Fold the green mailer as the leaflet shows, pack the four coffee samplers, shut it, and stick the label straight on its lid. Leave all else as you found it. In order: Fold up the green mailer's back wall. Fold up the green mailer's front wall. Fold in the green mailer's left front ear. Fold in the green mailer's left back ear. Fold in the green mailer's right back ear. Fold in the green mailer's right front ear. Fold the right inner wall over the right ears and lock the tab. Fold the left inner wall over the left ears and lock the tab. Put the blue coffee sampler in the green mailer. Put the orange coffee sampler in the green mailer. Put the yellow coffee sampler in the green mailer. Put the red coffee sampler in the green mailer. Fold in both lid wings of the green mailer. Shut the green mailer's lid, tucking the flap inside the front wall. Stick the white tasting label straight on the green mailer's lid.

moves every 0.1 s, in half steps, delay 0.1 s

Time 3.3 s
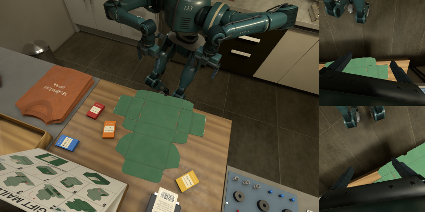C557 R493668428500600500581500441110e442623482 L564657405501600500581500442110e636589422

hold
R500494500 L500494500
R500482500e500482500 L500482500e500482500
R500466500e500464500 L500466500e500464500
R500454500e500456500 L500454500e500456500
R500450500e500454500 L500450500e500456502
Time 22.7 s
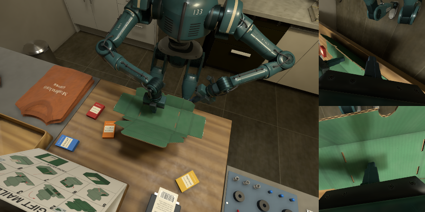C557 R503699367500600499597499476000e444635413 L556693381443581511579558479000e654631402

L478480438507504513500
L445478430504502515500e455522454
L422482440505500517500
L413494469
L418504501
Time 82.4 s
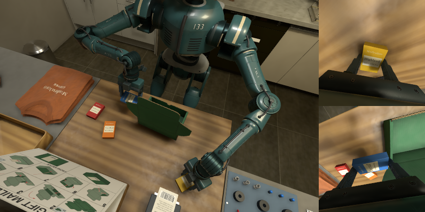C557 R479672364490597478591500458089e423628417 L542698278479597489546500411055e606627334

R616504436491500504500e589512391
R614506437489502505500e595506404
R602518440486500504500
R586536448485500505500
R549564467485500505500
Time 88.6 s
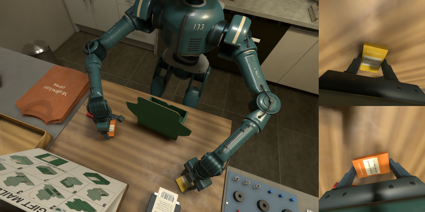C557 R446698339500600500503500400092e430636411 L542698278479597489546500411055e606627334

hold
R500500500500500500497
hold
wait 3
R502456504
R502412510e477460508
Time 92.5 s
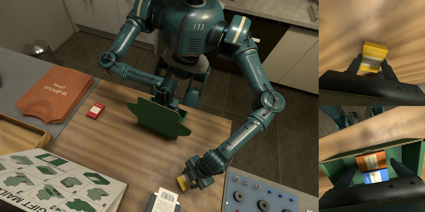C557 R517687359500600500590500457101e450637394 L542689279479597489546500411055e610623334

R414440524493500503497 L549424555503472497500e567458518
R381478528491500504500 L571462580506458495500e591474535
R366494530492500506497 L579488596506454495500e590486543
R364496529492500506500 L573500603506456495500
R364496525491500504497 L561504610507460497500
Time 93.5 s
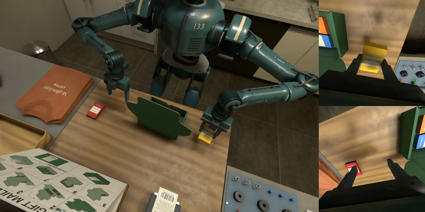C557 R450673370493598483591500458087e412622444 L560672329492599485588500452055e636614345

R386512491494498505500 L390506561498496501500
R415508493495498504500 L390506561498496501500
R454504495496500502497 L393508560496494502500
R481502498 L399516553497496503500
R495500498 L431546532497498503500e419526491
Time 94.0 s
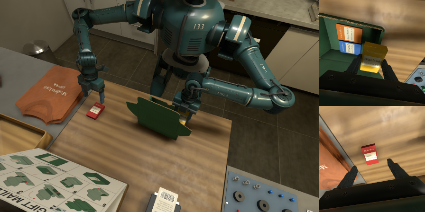C557 R426675369491597478591500459084e411621452 L533673345492598482590499456055e609618333

L466572511495498504500
L488578497495500504500
L495570494496502502513
L498540496
L500512500
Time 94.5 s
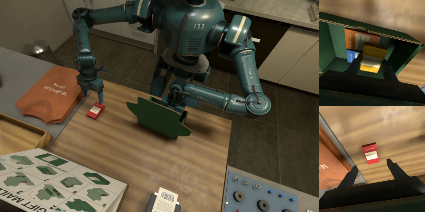C557 R426675368490597478591500459084e411621453 L522691349490597478590500457056e597628333

L502500499
hold
hold
L500500500
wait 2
R494532496500500500497 L502456505
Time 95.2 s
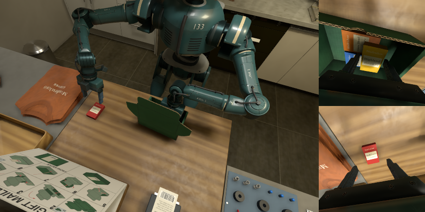C557 R426675368490597478591500459084e411621453 L522692348490597478590500457068e597628334

R487564491 L511416510e511458491
R486574489500498500497 L539414500504500498500e541450494
R488570488 L571432487507500497500e577454505
R492562488 L600458474509500496500
R495552489500500500497 L618480464511500495500
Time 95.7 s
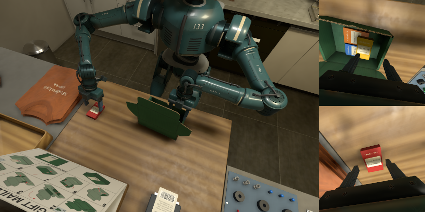C557 R423692366491597478592500460078e412626450 L534674347491598481590500457068e606619333

R498528492 L623492461513500494500
R499506498498500501497 L619494461511500495500
L602494469508498494500
R500500500500502500497 L579494475506498495500
L542498485505500496500
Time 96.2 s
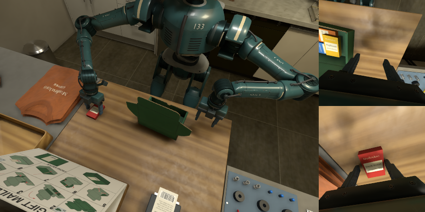C557 R422697365490597478592500460069e413628449 L565671338495599491590500457068e640614348

R500500500500500500497 L514500496
hold
R498500501500500500497
hold
R500500500500500500497
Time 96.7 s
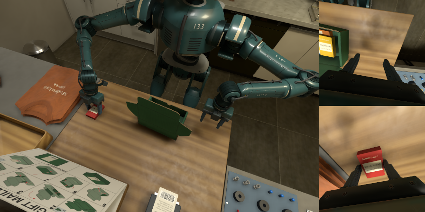C557 R422697365490597478591500459063e413628448 L568671337496600492590500457068e644613352

hold
R500500500500500500497
hold
R500500500500500500497
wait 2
R502458505500500500497
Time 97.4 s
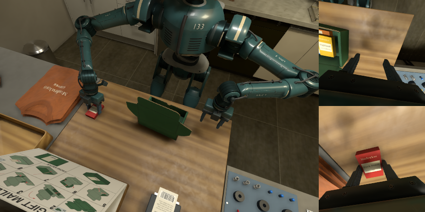C557 R422697365490597478591500459055e413628448 L568671337497600492590500457068e644613351

R506416508
R515392513 L500500500
R530392517502500499500e493462508
R566424520505500498500e496474491
R601462524507502497500e501492473
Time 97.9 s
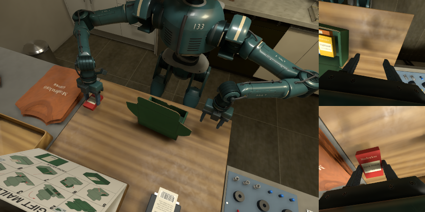C557 R426676367491597478591500459055e411621451 L568671337497600492590500457068e644613351

R620488527507502497500
R624498525507502497500
R625502520507502497500
R625502513505500498500
R623504495
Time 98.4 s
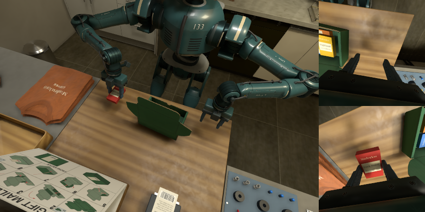C557 R458671373493598484591500458055e413623439 L568671337497600492590500457068e644613351

R618504475500500500500e550518389
R614504457498502501500e566514384
R612506447496502502500e577514390
R608510444496500502500
R599518446494500501500
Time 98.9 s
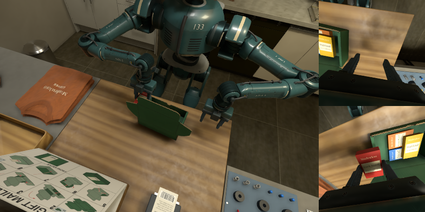C557 R490672365492598484590501457055e429628409 L568671337497600492590500457068e644613351

R564546462494500501500
R527572477494498501500
R505578487494498501500
R498568492496500500513
R497540497498500501500
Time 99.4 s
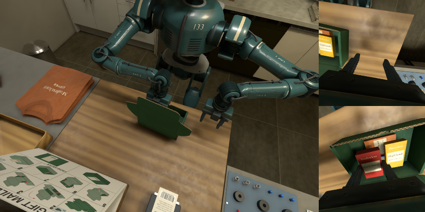C557 R505686356490597479590500457055e443636399 L568671337497600492590500457068e644613351

hold
hold
hold
hold
R502464504e497478493 L480490476509498496497e470492474
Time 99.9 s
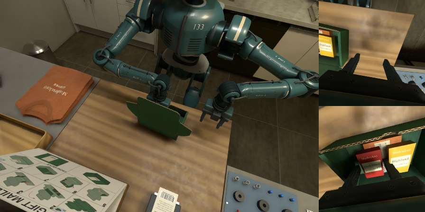C557 R505691356489597478590500457068e443638400 L568671337497600492590500457068e644613351

R502428510502500499497e492462488 L464482455516498493500
R487416515505500498500e483460497 L472486467511500495497
R466418522511500495497e468462512 L491496489504500498497
R438438528518500492500e448468535 L500498500500500500497
R417464531525498488497 L501500502500500500497
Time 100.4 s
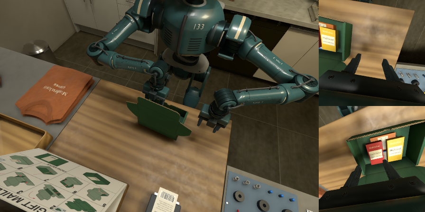C557 R500672360493598484590500457062e439630400 L563668330500600500591500458061e636612345

R420480528524498489500 L498500501500500500497
R438486519518500492497 L500500500500500500497
R467492510512500497500 L500500500500500500497
R491498504504500500497 L500500500500500500497
L500500500500500500497
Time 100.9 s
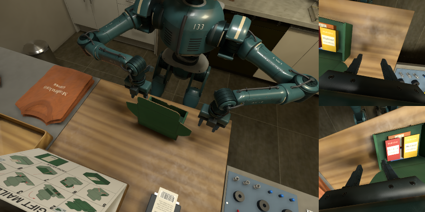C557 R484668365500600500591500458053e427626411 L563668330500600500591500458053e636612345

R500500500500500500497 L500500500500500500497
L500500500500500500497
R501502497500500500497 L500500500500500500497
L500500500500500500497 B494503499
R500500500500500500497 L500500500500500500497 B482510498
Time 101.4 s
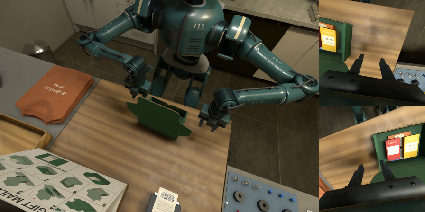C557 R484668365500600500591500458047e427626411 L563668330500600500591500458046e636612345

L503500503498500501497 B469517496
R504496505498500501497 L505498502498500501497 B461522494
L503500501500500500497 B459524494
R499500498500500500497 L498500501500500500497 B464521495
L498500501500500500497 B476514496
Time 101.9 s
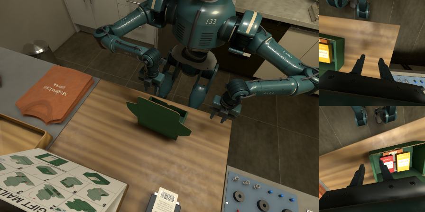C557 R500668379500600500590500456038e441626424 L578668342500600500590500456038e650612355

R497502499500500500497 L497500499500500500497 B491506498
L496502497500500500497
R496502497502500499497 L498502496502500499497
L500500500502500499497
R503498501
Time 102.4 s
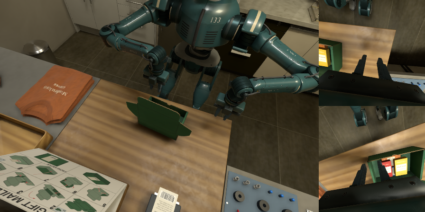C557 R504668382500600500590500456032e447626429 L582668345500600500590500456031e655612358

hold
hold
R454504487494494501500 L479494484494524512500
R407510474486488503497 L459486466490548525500
R381512466481484502500 L447482459489560532500
R377510462477478502500 L441480457488566535500
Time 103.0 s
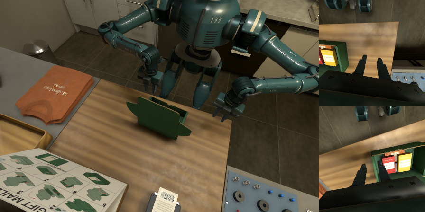C557 R490669378500600493592498462029e441626439 L576666340487599497576508436031e656613358

R394498456470460499500 L441478455486570536500
R419486453464440495500 L440478458486570536500
R453476454463426491500 L440476458485570538500
R480468459464422491500 L442476459485570538500e472512484
R495466462464420491500 L445478460484570536500e461514479
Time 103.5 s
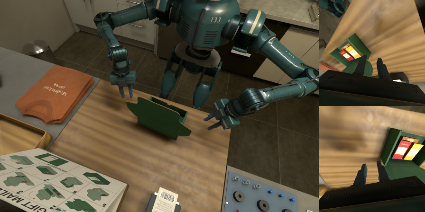C557 R468666366516593467598488514029e435625455 L559660328453588505516514402031e651616356

R500466464466420490500 L447478464486568536500e454520478
R502466468466420490500 L457482472488556530500
R503466470466422490500 L470486479491540522500
R502472477471436492500 L483492488494522512500
R502480486479454494500e510498466 L493498495495510504500
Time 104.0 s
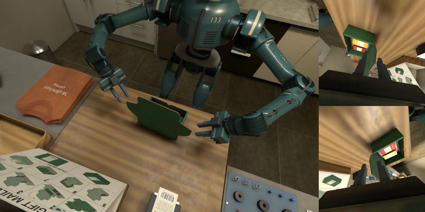C557 R468658358549579464566493575029e437627451 L548655320439575524465502406031e641620351

R501488493488474497500
R501494497496488500500 L500500500500500500500
hold
hold
hold
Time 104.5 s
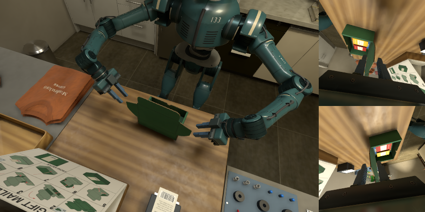C557 R468655355560574470546500589029e439627446 L547655320438574526461500408031e640621351

R508514489500496500500 L483512502500512500500
R519528480500492500497 L466526503500522500496
R525536479500494500500 L461536508500516500500
R524532486500498500493 L470532512500504500493
R519522493 L483522511
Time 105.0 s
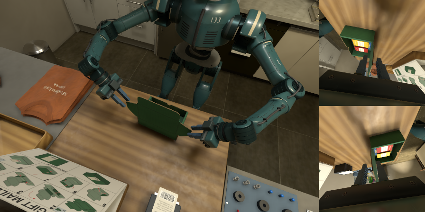C557 R472660352561574472542500591026e441629442 L541660321441574533452500413027e632623349

R511512495 L490514507
R505506497 L495506503
hold
hold
R500500500500500500480 L500500500500500500480
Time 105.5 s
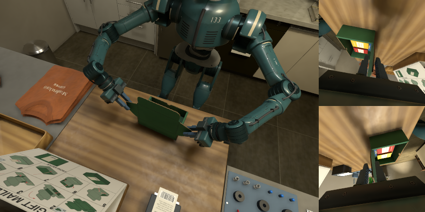C557 R475663351561574472542500591020e442631440 L538664322441574533452500412020e631625349

hold
hold
hold
hold
hold
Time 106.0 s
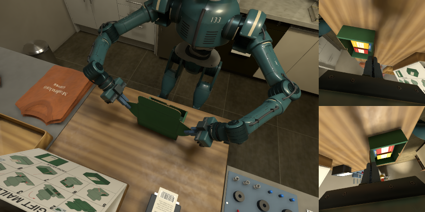C557 R475663351561574472542500591002e442631440 L538664322441574533452500412002e631625349

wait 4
R499500498 L499500498
hold
hold
hold
R503500507500526500500 L503502505497474499500
R508500516500550500500 L507502514497448499500e570490520
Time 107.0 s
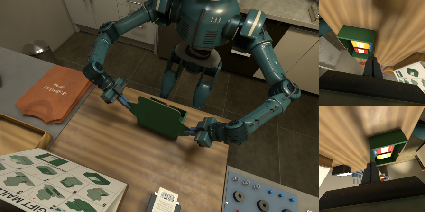C557 R475663351560574471544500590002e442631440 L538664322440574531454500411002e630625349

R515500522498558501500 L507502523497438499500e574486524
R515502517498560501500 L504502522498438501500e559480520
R517502516500560500500 L503504521498440501500e541480516
R520502515500558500500e497508530 L502504521500440500500e522498509
R524504513497556499500e511538513 L498506523498442501500e506522508
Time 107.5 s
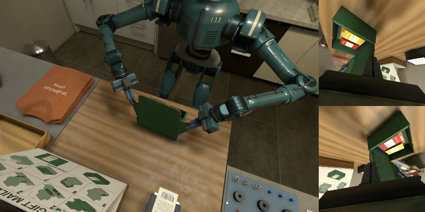C557 R479663356531573439588503547002e436632459 L539663329433573487517498401002e648621355

R523504511497556499500e521560498 L495506522496442502500e492548506
R526506507497560499500e532566480 L491508522497436504500e469568500
R529508504493568499500e543566457 L487510524496428506500e439574494
R530510503490574498500 L485512525494424510500
R532512502485576496500 L483514524492422515500
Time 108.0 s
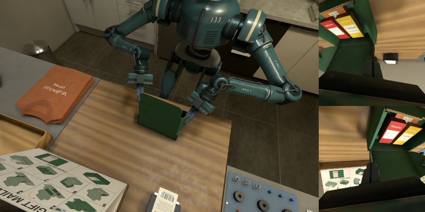C557 R486664359492567427600504492002e443646456 L538664335448568448568496427002e642634355

R530514503477566498500 L485516523487432520500
R522520509470540503500 L495520522476458520500
R514524515465516510500e518532524 L503524521469484519500e491538522
R511528517463504516500 L507528519464496517500e513530523
R508530516462500518500 L509530518462500518500e518528524
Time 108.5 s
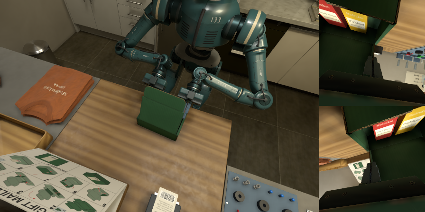C557 R492668361458543420588498453002e457661448 L536668341465543417592502462002e624651358

R505530515465496519500 L510532515461504517500e518526524
R504528513470494521500 L508530512465506510500e518520518
R500524509477492518500 L508524507472508507500e515512513
R500518504485494514500 L507518505479508503500e512504507
R499508503495496507500 L504510503e506502504
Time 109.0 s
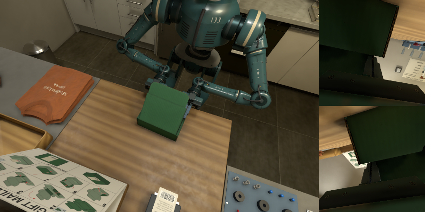C557 R493675365459509409591500458002e457665460 L538675345457509410590499457002e629657363

L500506500
R499502498 L500504500500502500500
hold
hold
R499502498502500499514
